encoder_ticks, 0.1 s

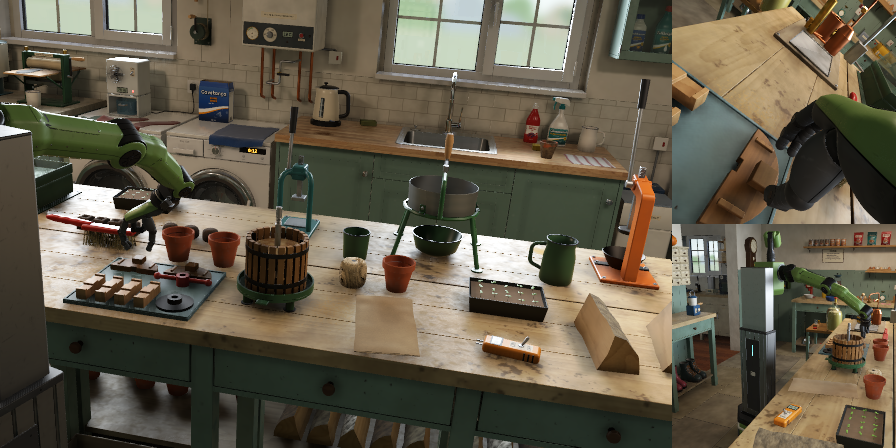R joints -54 76 35 65 60, 158 -702 73, 4 -3 -100, 95 32 3, 43, tips 15 18 124, 24 75 125, 6 76 125, -10 40 66. Torso joints 819. Base. Camera -1030 635 766, 39 -86 -33, -90 -43 7
1429,2917,2444,2786,2733,43,15,18,124,24,75,125,6,76,125,-10,40,66,819,0,0,2048

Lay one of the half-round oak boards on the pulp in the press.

1426,2918,2449,2776,2730,35,15,26,123,23,70,124,6,71,124,-10,40,65,819,0,0,2048
